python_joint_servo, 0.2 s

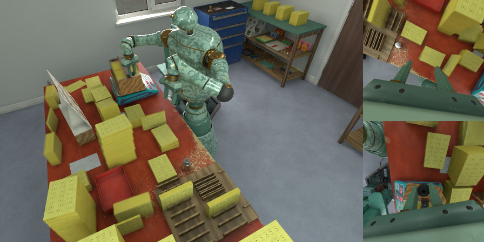R joints 74 59 -57 126 143 -138 22, 373 -263 339, 0 0 -100, 100 8 0, 27. L joints 91 56 -63 126 137 -133 116, 409 241 410, 25 0 -97, 0 -100 0, 58. Torso joints 387. Base. Camera 947 1067 1156, -44 -59 -68, -78 63 -4
right.servo_j([1.295, 1.028, -0.998, 2.199, 2.492, -2.412, 0.381])
right.gripper.move(0.027)
left.servo_j([1.589, 0.986, -1.108, 2.205, 2.393, -2.314, 2.028])
left.gripper.move(0.058)
torso.move(0.387)
base.move(0.000, 0.000, 0.000)

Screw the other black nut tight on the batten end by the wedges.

right.servo_j([1.303, 1.020, -1.006, 2.195, 2.494, -2.417, 0.390])
right.gripper.move(0.000)
left.servo_j([1.580, 0.991, -1.101, 2.202, 2.388, -2.311, 2.017])
base.move(-0.004, -0.011, -0.025)
